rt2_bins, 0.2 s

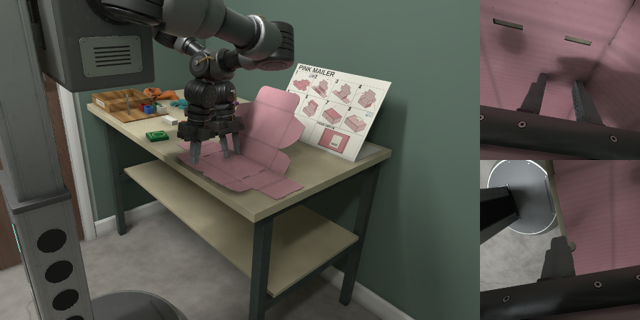R 324 -12 48, -12 1 -99, 99 4 -12, 0. L 496 15 17, 1 -28 -96, 100 3 0, 37. Base. Camera -215 -874 521, 58 69 -42, 77 -63 3

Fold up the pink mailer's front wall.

0 121 104 113 152 85 126 255 128 128 128 128 128 128 167 128 128 128
